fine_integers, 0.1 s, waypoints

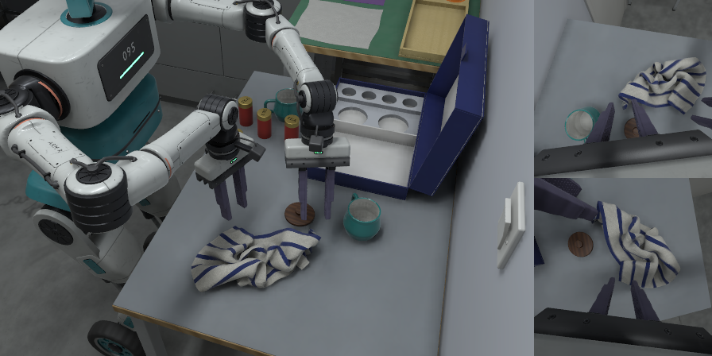R 405 -106 89, 8 -3 -100, -40 -92 0, 38. L 583 -74 101, 12 -33 -94, -94 -35 0, 40. Base. Camera 717 -773 945, -23 65 -72, 95 32 -1
40532,-10571,8910,30549,-6379,1306,3771,58309,-7350,10062,23908,-16537,4296,3998,0,0,0

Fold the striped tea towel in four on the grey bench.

40532,-10571,7910,30548,-6381,1307,3771,58437,-7291,8962,23911,-16532,4294,3998,-63,4,-2
